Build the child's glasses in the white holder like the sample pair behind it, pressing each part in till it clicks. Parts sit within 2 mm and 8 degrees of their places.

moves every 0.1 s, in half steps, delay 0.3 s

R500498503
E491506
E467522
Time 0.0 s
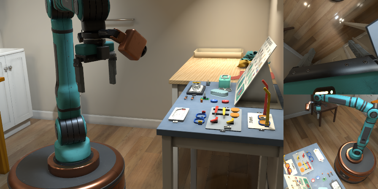C516 R463555475500600500567500574110

E432545
R500496503 E397569
E370586
E359594
E364590
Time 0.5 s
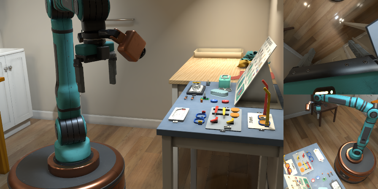C516 R463555475500600500567500574110

E385576
E420553
hold
hold
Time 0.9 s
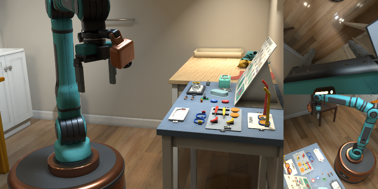C516 R463555475500600500567500574110

hold
hold
hold
hold
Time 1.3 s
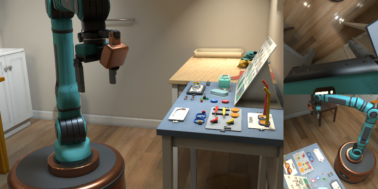C516 R463555475500600500567500574110

R501498504499500499460
R515504513497498497460
R531512526495496494460
R557522543493492490460
R577530557492490485460
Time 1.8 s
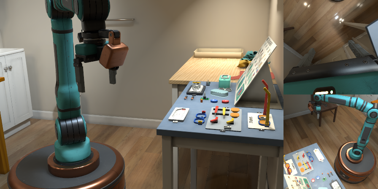C516 R463555475500600500567500574106

R593538567490488482500
R602540574488486479500
R605542575485486479500
R606542577487486477500
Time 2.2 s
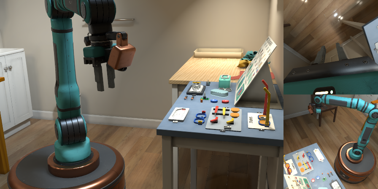C516 R471558480505600497565499576026

R606542575487486480500
R606542576489486478500
R607542575488486479500
R605542577487486477500
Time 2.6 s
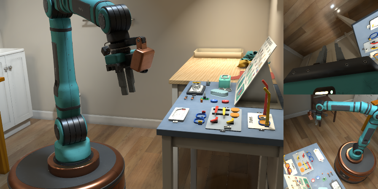C516 R488565492516598491558498581026

R606542575488486477500
R606544576488486477500
R605544576488486479500
R605544575489486479500
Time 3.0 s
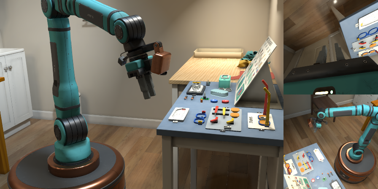C516 R505573504528595486551498586026

R605542576489486479500
R606542575489486477500
R605546574487486477500
R604550572488486477500
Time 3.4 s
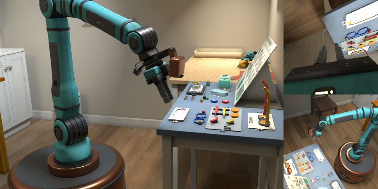C516 R523580516539590482544498590026

R596556568491486478500
R587558562492486480500
R568552549494490483500
R551540535495492487500
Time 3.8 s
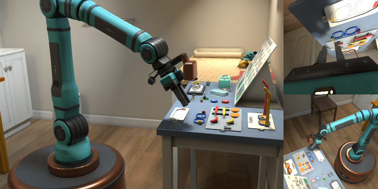C516 R540588528551583480537500593026

R528524520
hold
hold
hold
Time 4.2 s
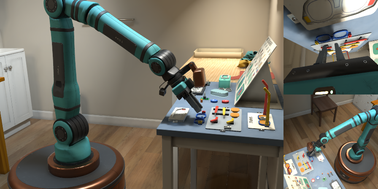C516 R552597537560577480531501595026

hold
hold
hold
R498494501
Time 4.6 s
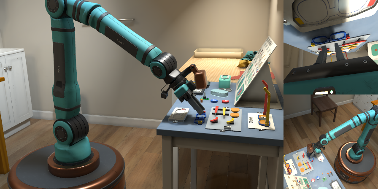C516 R554599538562576480530500595026

hold
hold
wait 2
R498510501
R498520501
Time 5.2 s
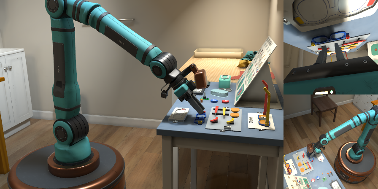C516 R554598538562576480530500595026

R498530501
R498528501
R496520501
hold
hold
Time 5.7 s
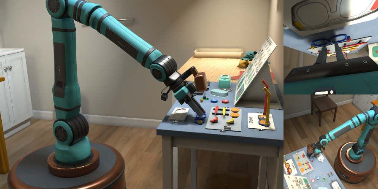C516 R554602538562576480530500595026

hold
R501496502499500498484
hold
hold
R498498501
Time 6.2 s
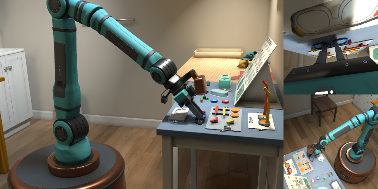C516 R554604538562576480530500595026

R498496501
R494482502
R487466506
R463464522
R435472539
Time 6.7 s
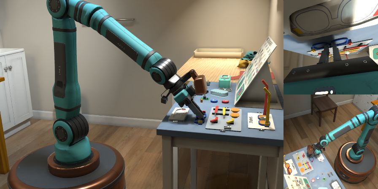C516 R554604538563575480530500595014

R414488554
R409496556501500502500
R423502547
R442504535501502502500
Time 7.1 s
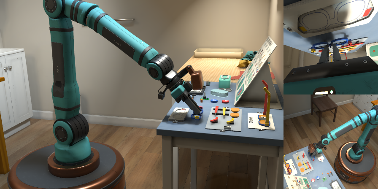C516 R550599541563575480530500595014

R467502521
hold
hold
R498498501
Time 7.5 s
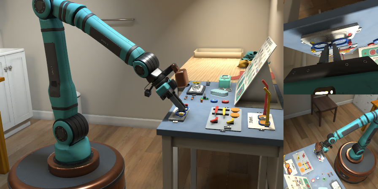C516 R537599549562576480530500595014

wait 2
R500504500
R501510502
R501512502
R499512503
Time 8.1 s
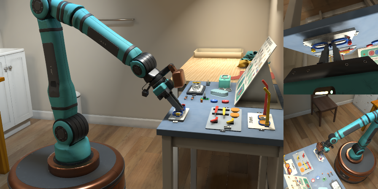C516 R535600550562576480531500595014

R501514502
R500520500501500502500
R502524499
R502528499501500504500
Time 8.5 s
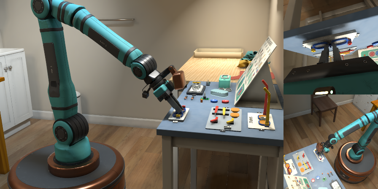C516 R535601550562576480531500595014

R502528499
R502524499
R501512502501500502500
R499500503
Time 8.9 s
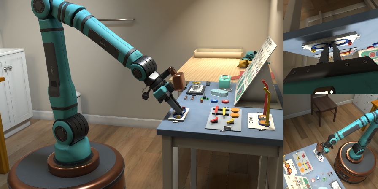C516 R535603550562576479531500595014

R499498503
R499498503500500500500
hold
hold
hold
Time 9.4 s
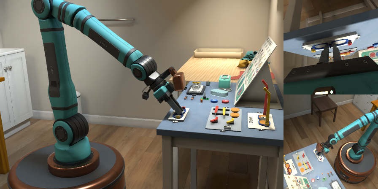C516 R535603550561576480531500595014

R498498501500500500540
hold
hold
R498494501
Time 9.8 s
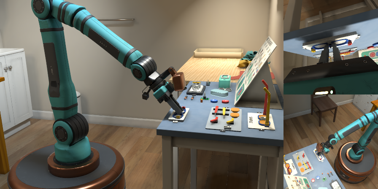C516 R535603550562576479531501595016

R501478502500498500500
R509460501500496500500
R541450504500490500500
R575452506500482500500
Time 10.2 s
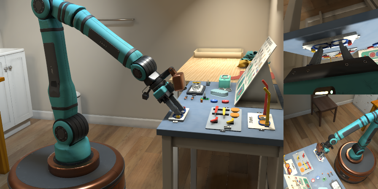C516 R535603550562576479531501595054

R609466509500474500500
R627478510500468500500
R636484509501468498500
R636486509502466498500
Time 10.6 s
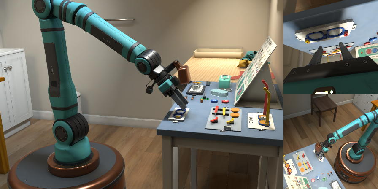C516 R542596551563576483525501597054

R637486509502466498500
R636488511500466498500
R633496510500468498500
R622508509500470498500
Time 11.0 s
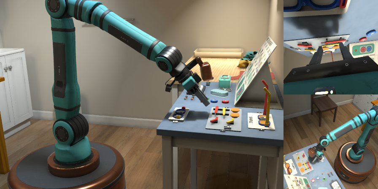C516 R564593552565576495507500600054

R598516507500474498500
R570520507500480498500
R536512505
R514504502
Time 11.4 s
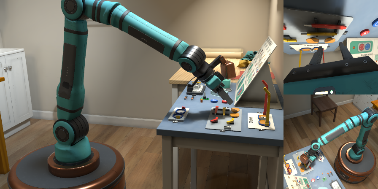C516 R586594553565576507489500599054

R502498500
hold
hold
R496508497502498500500
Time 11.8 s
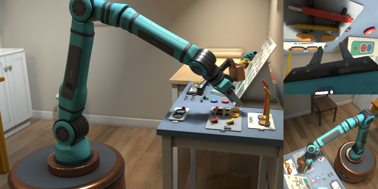C516 R593596554564576511482500598054

R496518497502494498500
R496526497
R496526497
R498516500500498500500
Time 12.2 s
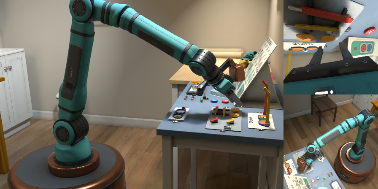C516 R593597554564576512482500598054

hold
hold
hold
hold
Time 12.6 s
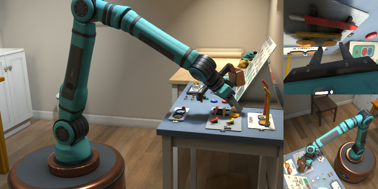C516 R593601554564575514479499598054

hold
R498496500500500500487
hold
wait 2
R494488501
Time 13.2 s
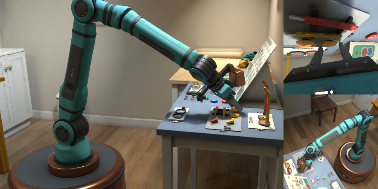C516 R593601554564575514479499598044

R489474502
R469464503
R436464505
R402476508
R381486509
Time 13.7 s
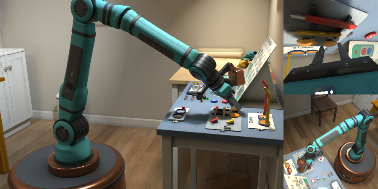C516 R592599554564575514479500598044

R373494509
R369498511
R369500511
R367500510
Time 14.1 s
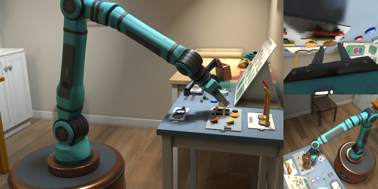C516 R577595555565575514479500598044

R373502512500498502500
R377508510
R395512510
R421516507
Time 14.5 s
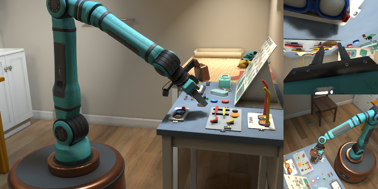C516 R556596557565575514479499598044

R450514503500500500500
R473510502
hold
hold
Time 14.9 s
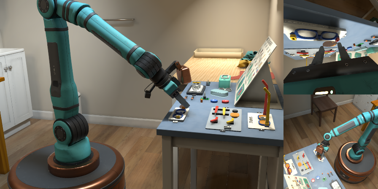C516 R540598558564575515478500598044

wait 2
R500502500500502500500
R500506500
R500510502500502502500
R498510502
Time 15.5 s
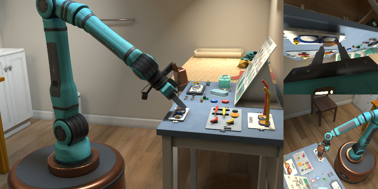C516 R537599558564575515478500598044

R498508502
R498508500
R498506500
R500504500
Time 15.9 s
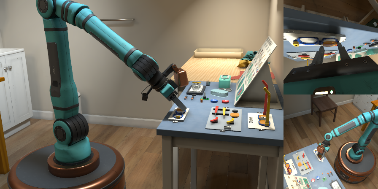C516 R538600558564576514479499598044

R500502502
hold
hold
R498500502500502500506
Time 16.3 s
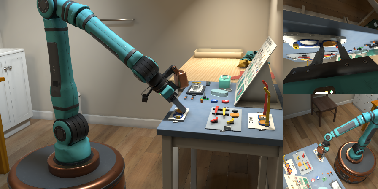C516 R538602558564576514479500598044

hold
hold
hold
R500494502
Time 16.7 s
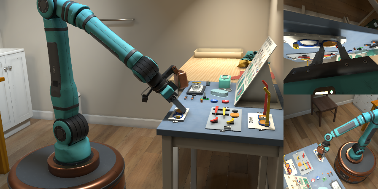C516 R538602558564576514479500598049

R500486502
R500482502
R498484500
hold
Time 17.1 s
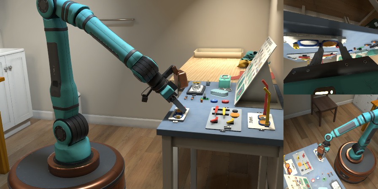C516 R538602558564576513480500598050

hold
hold
R498498502500500500466
hold
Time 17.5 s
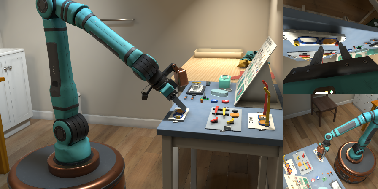C516 R538600558564576513480500598050

hold
hold
hold
R498502500
R498508502
